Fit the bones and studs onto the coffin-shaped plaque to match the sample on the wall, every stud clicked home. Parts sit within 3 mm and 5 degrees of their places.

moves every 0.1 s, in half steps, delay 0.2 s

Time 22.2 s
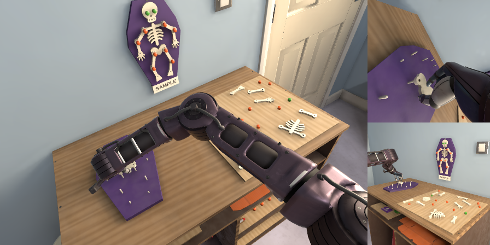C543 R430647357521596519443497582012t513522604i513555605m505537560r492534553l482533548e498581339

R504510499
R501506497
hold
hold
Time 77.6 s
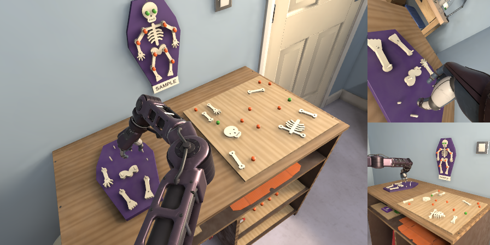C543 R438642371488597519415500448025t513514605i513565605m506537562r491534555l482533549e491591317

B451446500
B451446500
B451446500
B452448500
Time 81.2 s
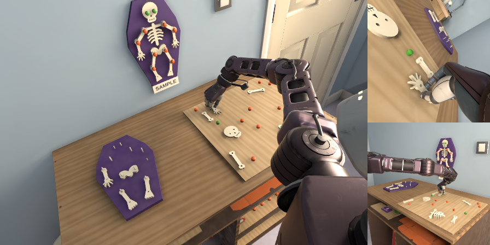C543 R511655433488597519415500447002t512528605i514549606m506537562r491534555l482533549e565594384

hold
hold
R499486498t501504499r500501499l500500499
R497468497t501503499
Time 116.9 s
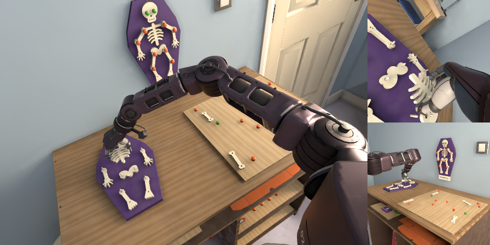C543 R421646373490598518412500452040t512505604i513576605m505537557r491534550l482534546e509582378

R501514497
hold
hold
R502498499
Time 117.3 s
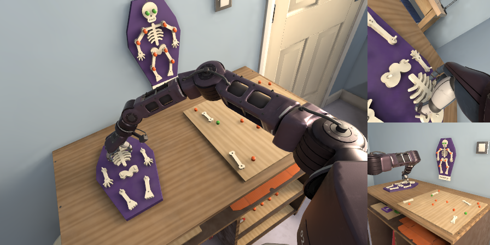C543 R421649373490598518412500452040t512505604i513576605m505537557r491534550l482534546e508584377

hold
hold
hold
R503506497
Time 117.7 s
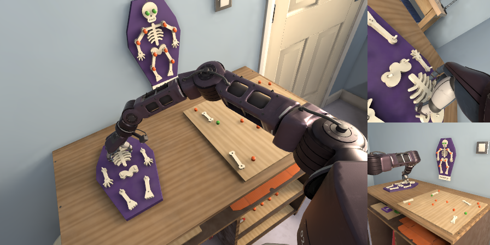C543 R421649373490598518412500452040t512505604i513576605m505537557r491534550l482534546e508584377

R504514499
R502520499
R501520497
R501516497
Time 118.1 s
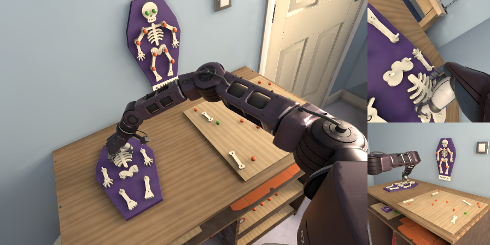C543 R421651373490598518412500453040t512505604i513576605m505537557r491534550l482534546e508585377

hold
R501500497
hold
hold
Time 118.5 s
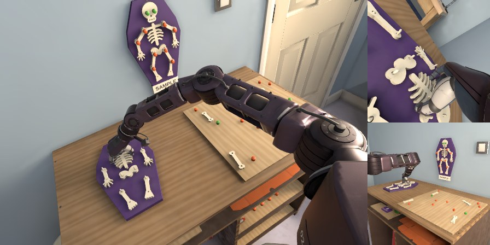C543 R421654373490598518412500452040t512505604i513576605m505537557r491534550l482534546e507587377

Rt500502500i500497500
Rt501500500i500499500
Rt500498500i500502500
Rt500496500i500505500
Rt500490500i500509500m500500501r500500501l500500501
Ri500506500m500500503r500500502
Rt500495500m500500504l500500501
Rm500500504r500500502l500500501
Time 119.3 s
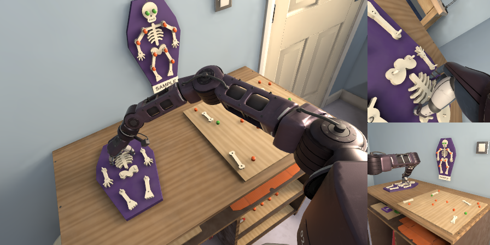C543 R421654373490598518412500452051t512497604i513584605m505537557r491534551l482534546e507587377

R501490497l500500501
R501476497m500500502r500500502l500500501
R503464497l500500501
R503460497r500500502l501500501
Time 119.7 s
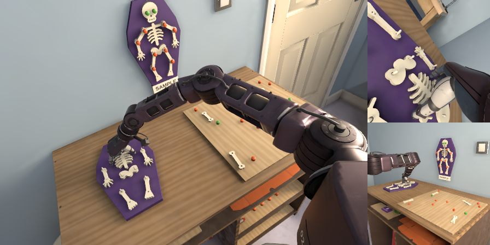C543 R421653373490598518412500453054t512495604i513584605m505537561r491534553l481533547e507587377

R502468499l501500501
hold
R501494497l500500501
hold
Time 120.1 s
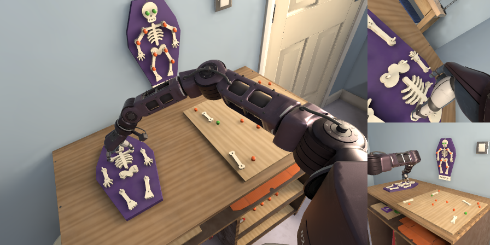C543 R421647373490598518412500453054t512495604i513584605m505537562r491534555l482533549e508584378

hold
R504482499t500506500i500494500l500499501e503488501
R512466505t500512500i500488500e515476508
R540452521498506501500t500512500i500488500
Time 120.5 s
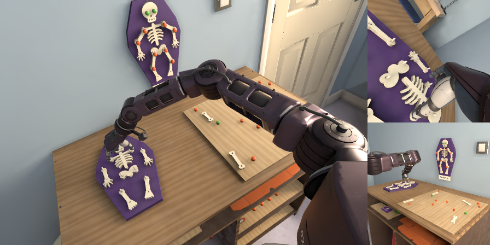C543 R421647373490598518412500453053t512495604i513584605m505537562r491534555l482533549e508584378

R573452540496512501500t500511500i500489500l501500500e583482550
R602466558494516502500t500511500i500489500
R615484567494520502500t500505500i500495500
R623496571494524500500i500497500
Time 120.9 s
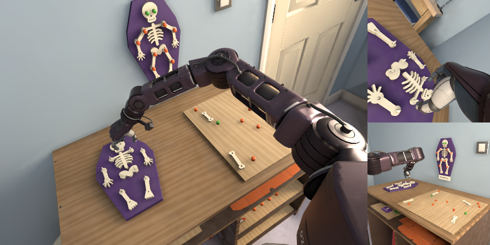C543 R433638380490598517409498458030t512510605i513568605m505537562r491534555l482533550e522579386

R622498569494526500500t500502500i500498500
R623498571492528500500t500503500
R623498571492532500500i500496500
R623500571494534500500t501509499i501490499m500500498r500500499l500500499
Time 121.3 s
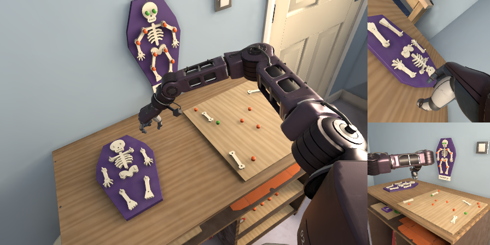C543 R454637392491599514404496472025t512513605i513564605m505537562r491534555l482533550e542583392

R623500571494538500500t500503500i500496500m500499500r500499500l500501500
R621500573494540500500t500499500i500502500m500500501l500500501
R621498571494544500500m500500501r500500501l500500501
R621500573494546500500
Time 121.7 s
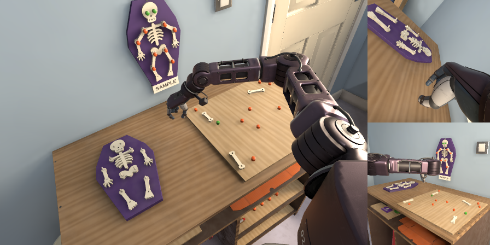C543 R478637406493599511400494496015t513519604i513558605m505536562r491534555l482533550e566593393

R621500571494550500500t500499500e585534463
R621500571494552500500e576530462
R621498571494556500500e566524463
R621498573494558500500e560518463
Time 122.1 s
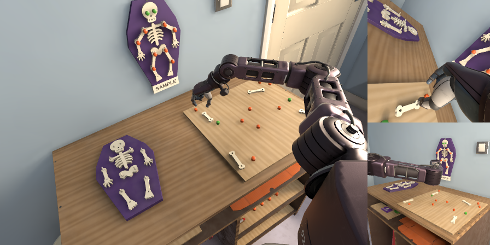C543 R502637420495600508404493527021t512516604i513562605m505537562r491534556l482533550e585601386

R621498573494562500500
R621500573494564500500
R619500572496566499500
R621498571496570499500e524500482
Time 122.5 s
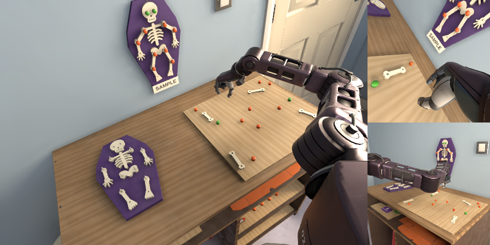C543 R525637434497600505422495562021t512516604i513562605m505537562r491534556l482533550e597605379

R621500571495574497500e513500489
R616510570495574497500e503500497
R606524565497570497500e497500503
R580540548499552496500
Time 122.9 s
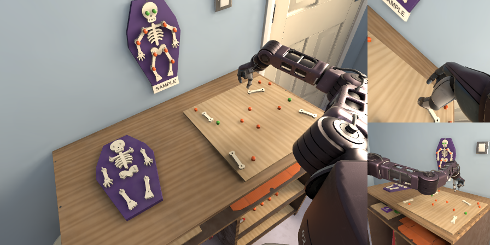C543 R549638448498600501459498591021t512516604i513562605m505537562r491534556l482533550e603605375

R546548527499532498500
R518534511501514497500
R505518503
hold
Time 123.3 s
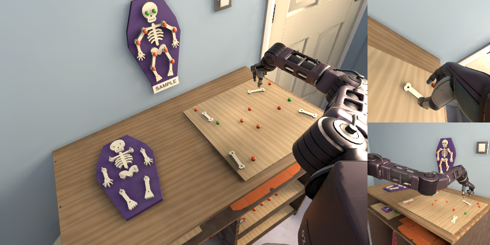C543 R563645456499600500489500599021t512516604i513562605m505537562r491534556l482533550e602606375

hold
R497498499500500500500
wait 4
R493498498
hold
hold
